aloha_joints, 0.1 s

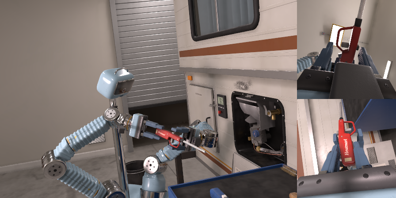R joints -58 -34 -7 116 -66 57 -53, 383 -210 1010, 95 13 -29, -26 -19 -95, 34. L joints 3 48 62 80 54 46 1, 446 -208 987, -28 -92 26, 24 20 95, 62. Torso joints 236. Camera 1019 -1194 1320, -56 82 -14, 83 55 -11
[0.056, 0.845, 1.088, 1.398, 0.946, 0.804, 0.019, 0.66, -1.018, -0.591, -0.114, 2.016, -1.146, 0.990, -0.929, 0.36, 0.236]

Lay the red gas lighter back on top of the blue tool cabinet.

[0.173, 0.806, 1.111, 1.460, 0.954, 0.870, 0.012, 0.66, -1.013, -0.560, -0.124, 2.001, -1.153, 0.993, -0.950, 0.26, 0.237]
